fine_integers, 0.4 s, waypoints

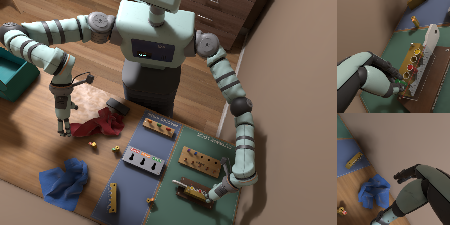R 501 -229 301, 0 0 -100, 100 0 0, 81, tips 13 -10 103, 18 89 104, 3 90 105. L 660 318 90, 0 0 -100, -74 67 0, 4, tips 13 -30 105, 20 -47 105, 5 -47 105. Base. Camera 768 46 975, -46 7 -89, -9 99 12
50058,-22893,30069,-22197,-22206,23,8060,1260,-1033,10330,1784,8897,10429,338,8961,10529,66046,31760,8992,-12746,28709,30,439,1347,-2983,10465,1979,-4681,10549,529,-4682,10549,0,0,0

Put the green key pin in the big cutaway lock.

50068,-22868,30069,-22203,-22211,15,8060,1258,-1031,10331,1785,8896,10429,337,8961,10529,66072,31735,8785,-12744,28706,43,0,1345,-3123,10418,1977,-4522,10497,528,-4478,10496,-11,0,-2
